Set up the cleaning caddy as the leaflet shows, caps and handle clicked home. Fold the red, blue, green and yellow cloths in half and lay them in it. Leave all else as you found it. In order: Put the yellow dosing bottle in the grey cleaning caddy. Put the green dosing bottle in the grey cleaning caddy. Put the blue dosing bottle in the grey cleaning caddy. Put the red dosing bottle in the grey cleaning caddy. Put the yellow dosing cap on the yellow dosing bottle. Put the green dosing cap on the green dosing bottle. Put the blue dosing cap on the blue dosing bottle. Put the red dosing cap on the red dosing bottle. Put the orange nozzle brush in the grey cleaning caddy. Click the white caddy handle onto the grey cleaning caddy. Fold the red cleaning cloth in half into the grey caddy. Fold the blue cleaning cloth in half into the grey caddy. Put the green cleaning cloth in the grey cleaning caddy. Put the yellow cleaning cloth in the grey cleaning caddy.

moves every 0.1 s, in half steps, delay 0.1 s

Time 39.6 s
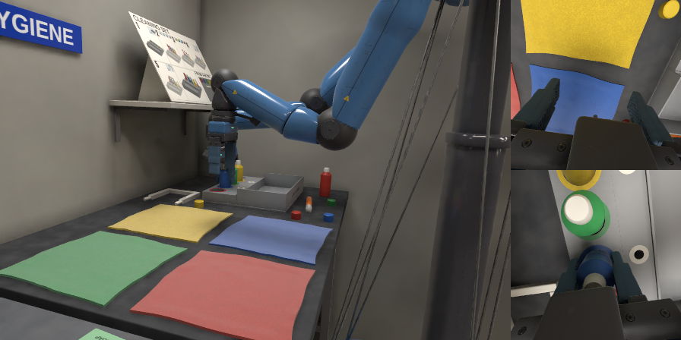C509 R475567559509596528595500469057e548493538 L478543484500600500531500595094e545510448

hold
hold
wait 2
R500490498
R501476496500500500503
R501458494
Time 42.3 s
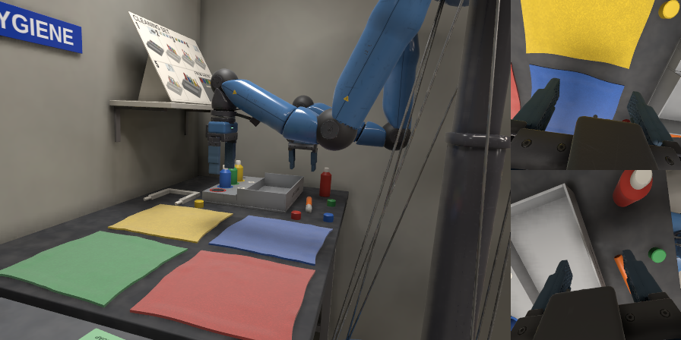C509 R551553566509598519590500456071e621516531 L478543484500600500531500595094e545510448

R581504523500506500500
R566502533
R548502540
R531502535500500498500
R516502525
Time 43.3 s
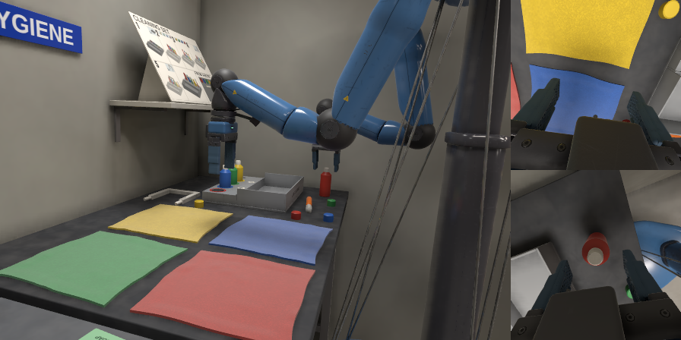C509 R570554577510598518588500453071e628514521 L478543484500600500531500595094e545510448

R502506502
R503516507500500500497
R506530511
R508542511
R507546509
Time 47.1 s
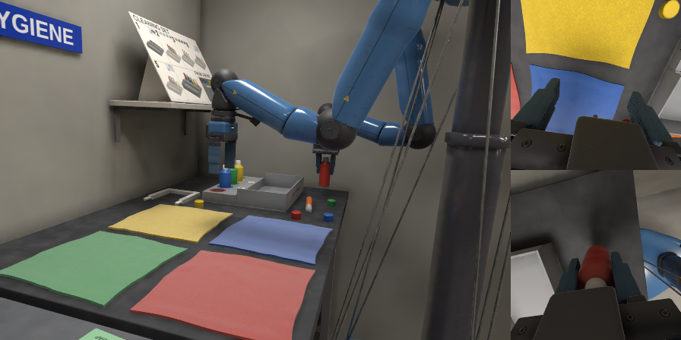C509 R568554580505598520596500473041e627514521 L478543484500600500531500595094e545510448

R460476496500468500500
R459482493500468500500
R455484493500470500500
R446488485500478500500
R433494479500486500500
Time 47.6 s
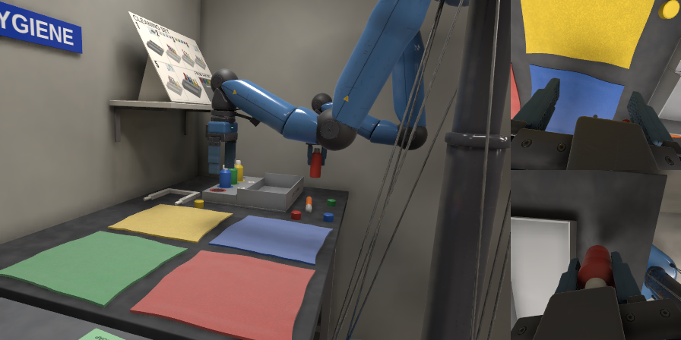C509 R556549577500598521600500501041e622515528 L478543484500600500531500595094e545510448

R423498473
R418500468
R418500466
R418500466
R419502464498502502500
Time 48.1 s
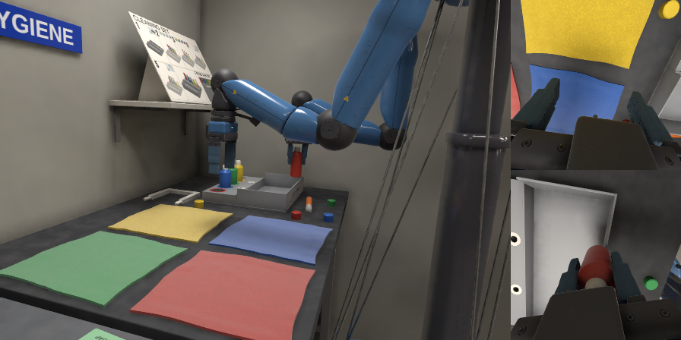C509 R534549569500598522600499503041e607517535 L478543484500600500531500595094e545510448

R419502462498506502500
R421504461500510502500
R422504459500514500500
R422504457500516500500
R424506457500516502500
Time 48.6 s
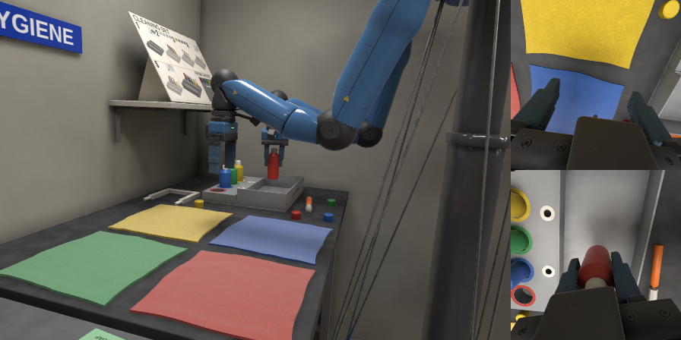C509 R514550559502598521600499494041e587514537 L478543484500600500531500595094e545510448

R424506457500516502500
R424506457498514502500
R422506459498514502500
R421506461500514502500
R418506466
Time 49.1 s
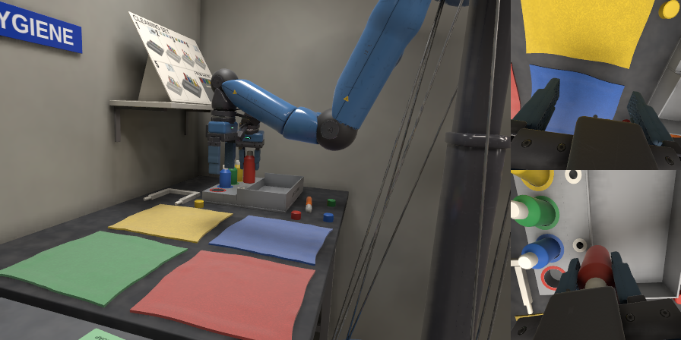C509 R492552547505598520598499480041e566506534 L478543484500600500531500595094e545510448

R417508474
R425510488
R438510498
R457508505
R474506508
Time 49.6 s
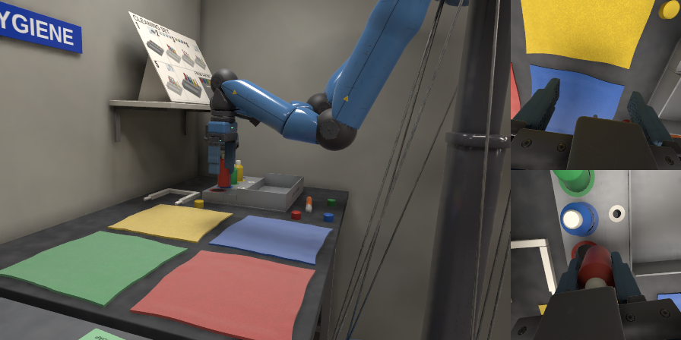C509 R473555542505598521597500478041e549494533 L478543484500600500531500595094e545510448

R489504506
R498500502500500500500
hold
hold
R500502500
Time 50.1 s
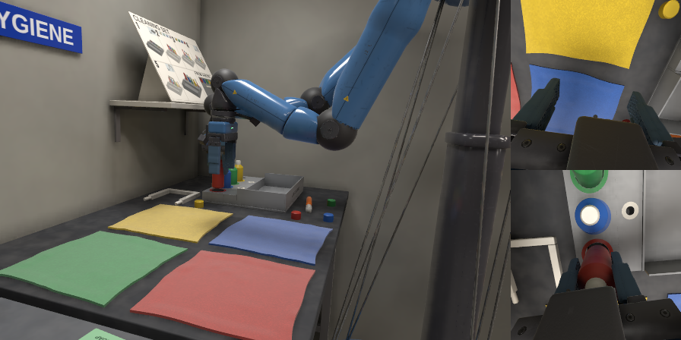C509 R470555543505598520597500478041e547493533 L478543484500600500531500595094e545510448

R500506500
R500512502
R502516500
R502520500
R500522500
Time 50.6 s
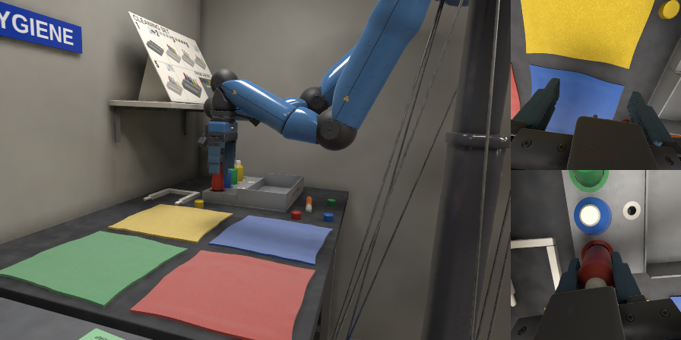C509 R470559543505598520597500478041e547492533 L478543484500600500531500595094e545510448

R500524500
R500524500
R500522500
R500518500
R500512500
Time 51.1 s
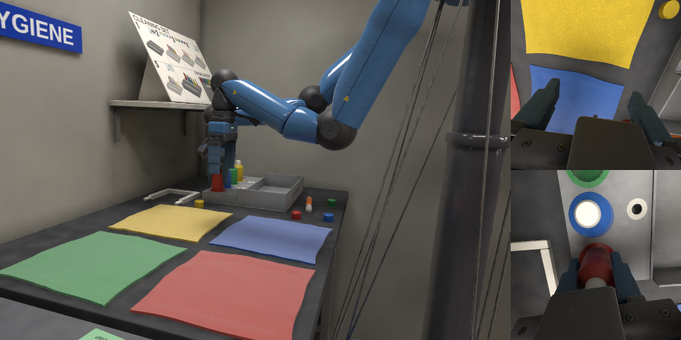C509 R470565543505598520597500478041e545491533 L478543484500600500531500595094e545510448

R500506500
hold
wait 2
R500500500500500500527
hold
hold
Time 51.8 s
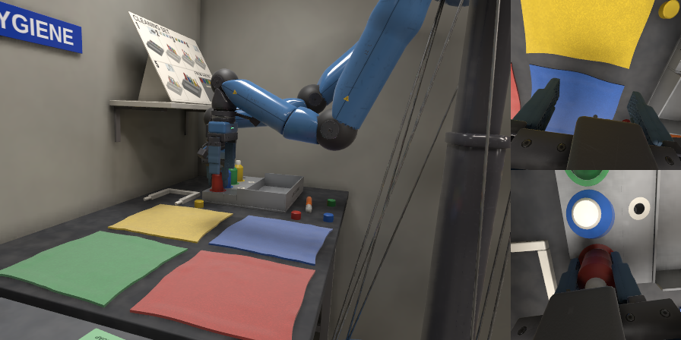C509 R470566543505598520597500478041e545491533 L478543484500600500531500595094e545510448

hold
hold
hold
hold
hold
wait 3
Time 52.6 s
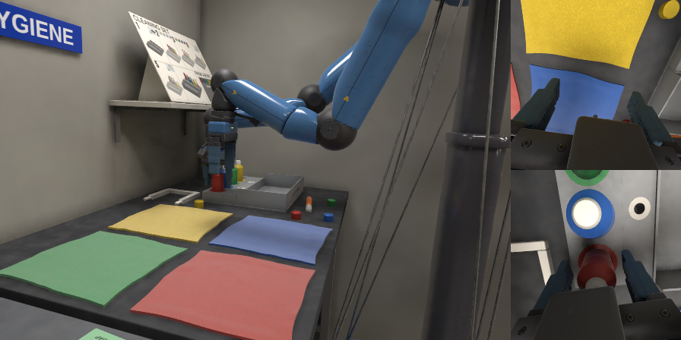C509 R470567543505598520597500478068e545491533 L478543484500600500531500595094e545510448

hold
R502490498 L501500496500502502500
R500476498 L502502490502504502495
R501456496 L505504481501510504500
R501440494 L507504471501514508490
R500432490500498500500 L506506462502518511500
